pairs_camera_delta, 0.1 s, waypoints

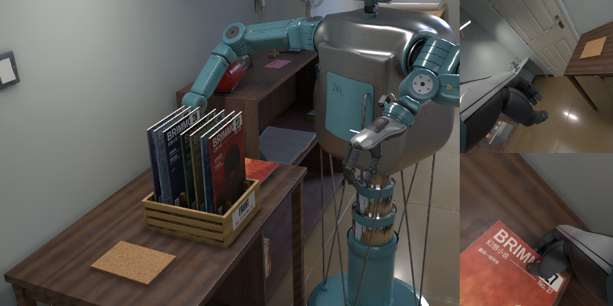R -101 35 1929, 53 84 10, -71 38 60, 20, tips 15 30 124, 21 66 125, 5 63 126. L 276 54 1125, -8 94 33, 86 -10 50, 25, tips 15 -27 124, 22 -67 125, 4 -67 125. Base. Camera 842, -6 -91 -41

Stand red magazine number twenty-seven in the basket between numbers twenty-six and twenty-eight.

R: position x=+0 y=+0 z=+0 rotation rx=+0.4 ry=+0.3 rz=+0.6 grip=-3 thumb thumb_x=+0 thumb_y=+2 thumb_z=+0 index index_x=+0 index_y=+0 index_z=+0 middle middle_x=+0 middle_y=-1 middle_z=+0 | L: position x=+0 y=+0 z=+0 rotation rx=+0.1 ry=+0.5 rz=+0.2 grip=-1 thumb thumb_x=+0 thumb_y=-1 thumb_z=+0 index index_x=+0 index_y=+0 index_z=+0 middle middle_x=+0 middle_y=+0 middle_z=+0 | base forward=+0 left=+0 turn_left=+0.0
